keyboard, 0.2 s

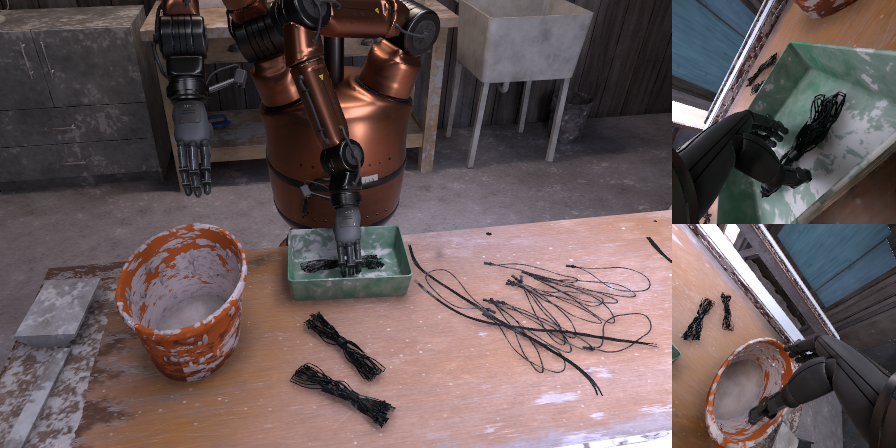R -215 424 764, 0 100 0, 15 0 -99, 81, tips 13 -10 103, 18 89 104, 3 90 105, -11 90 102. L 16 699 879, 6 100 1, -6 0 100, 54, tips 13 -5 104, 18 -73 105, 3 -71 105, -10 -71 103. Camera 720, 0 57 82, 100 0 0

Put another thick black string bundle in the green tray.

-
